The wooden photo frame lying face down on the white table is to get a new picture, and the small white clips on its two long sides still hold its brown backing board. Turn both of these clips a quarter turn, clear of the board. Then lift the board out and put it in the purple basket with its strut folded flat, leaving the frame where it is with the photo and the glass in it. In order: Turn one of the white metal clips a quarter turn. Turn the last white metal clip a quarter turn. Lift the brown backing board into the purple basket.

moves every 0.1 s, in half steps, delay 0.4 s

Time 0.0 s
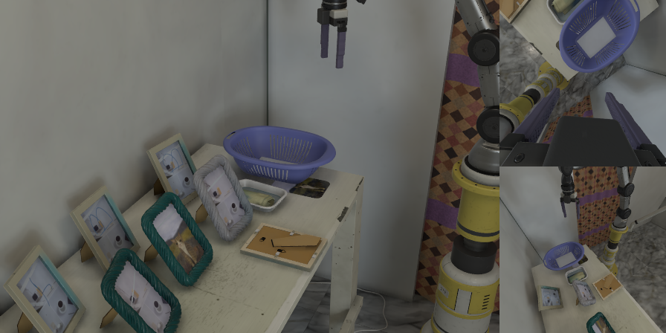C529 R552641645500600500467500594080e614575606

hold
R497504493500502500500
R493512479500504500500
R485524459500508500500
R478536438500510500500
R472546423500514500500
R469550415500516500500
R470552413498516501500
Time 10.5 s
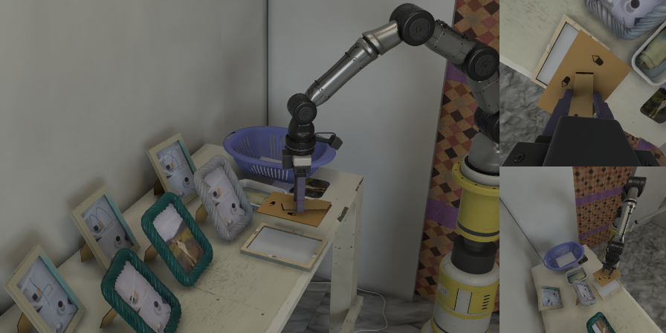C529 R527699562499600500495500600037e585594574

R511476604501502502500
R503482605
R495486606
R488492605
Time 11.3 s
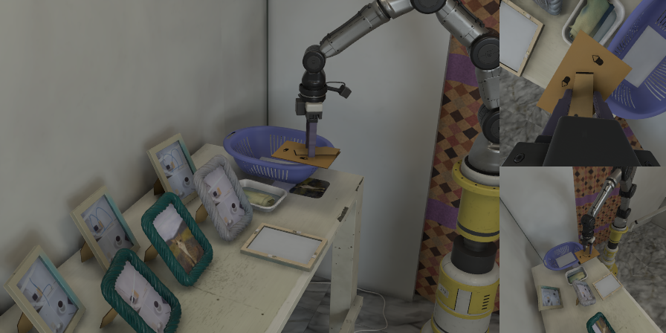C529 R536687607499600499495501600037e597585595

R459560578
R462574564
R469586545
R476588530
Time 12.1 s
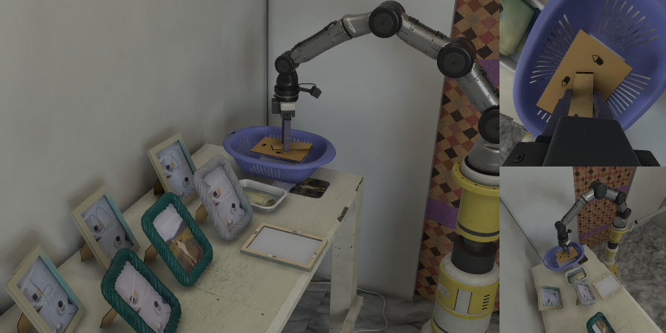C529 R522706643499600499495501600037e579607617

R500514500
R500510500
hold
R499502498
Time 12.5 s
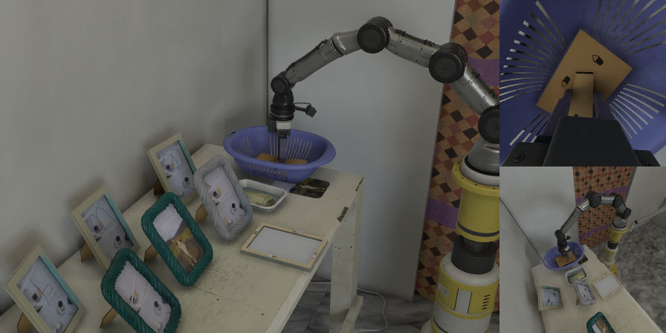C529 R520719646499600500495500600037e575616620

hold
hold
R500500500500500500513
hold
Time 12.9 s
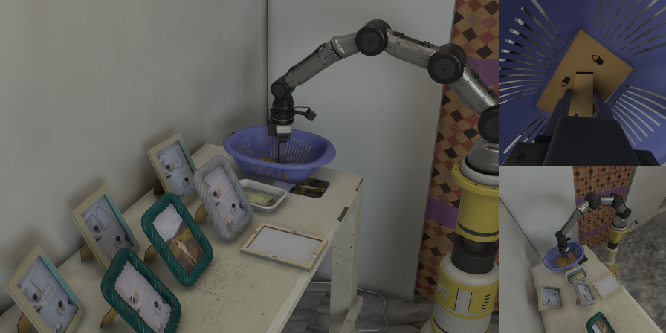C529 R519721646498600500495500600037e574617620

hold
hold
R500498500
R500488500
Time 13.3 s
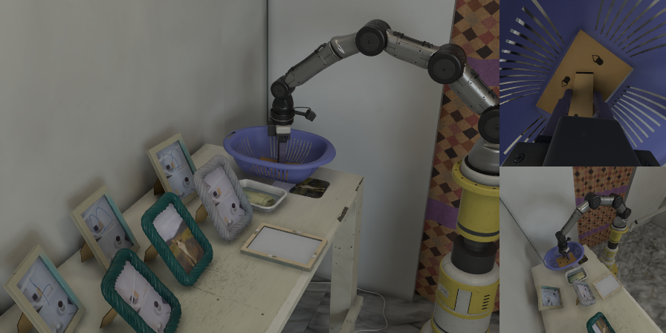C529 R519722646498600500495500600042e574617620

R502472499500500500509
R502450499
R506432498500500500515
R511418495
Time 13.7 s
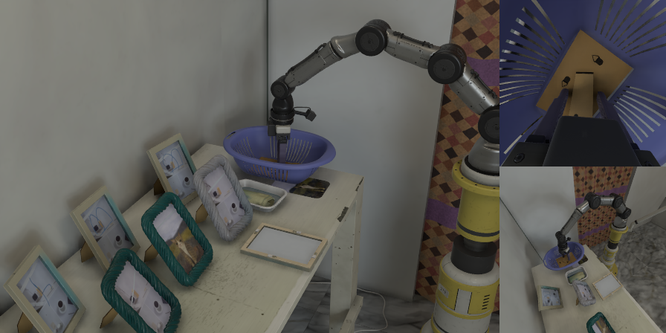C529 R519721646498600500495500600050e574617620

R517414493500500500508
R520418491
R524430490499500498505
R520450490
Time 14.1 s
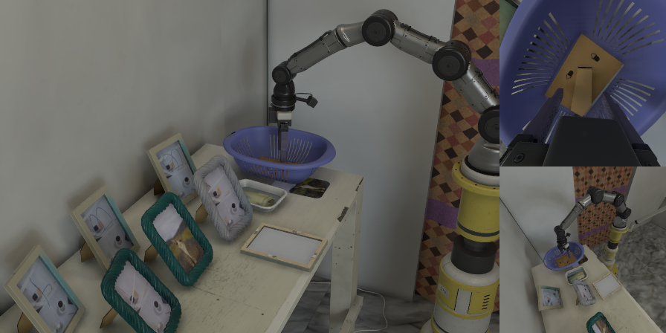C529 R520709645498600500495500600067e577611619

R512468493
R507486497
hold
hold
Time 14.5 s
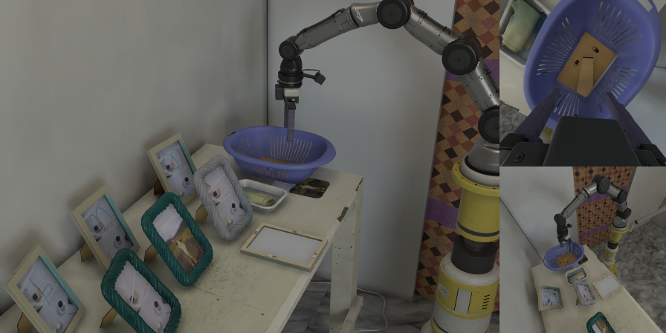C529 R525692643498600500495500600080e585599615

hold
hold
hold
hold
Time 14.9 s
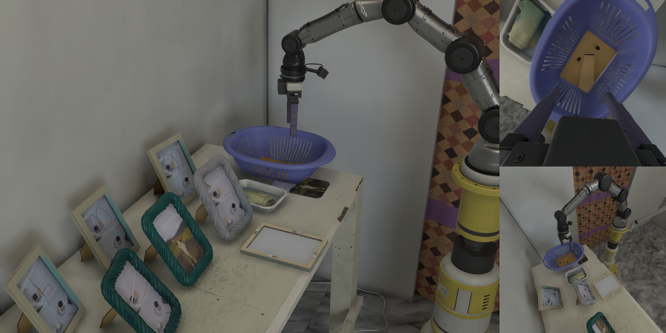C529 R526689643499600500495500600080e587596614

hold
hold
hold
hold
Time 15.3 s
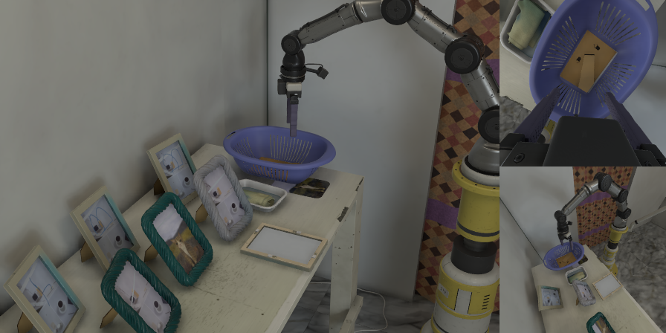C529 R526689643499600500495500600080e587596614

hold
hold
hold
hold
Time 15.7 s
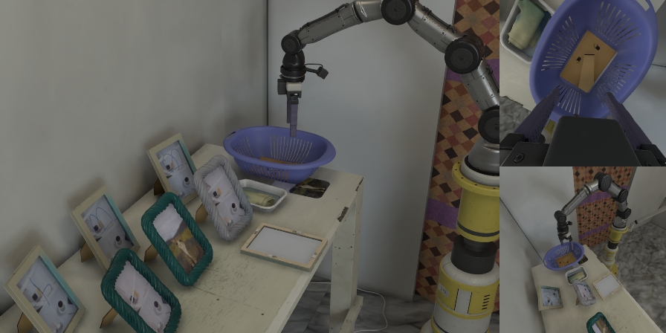C529 R526689643499600500495500600080e587596614

done
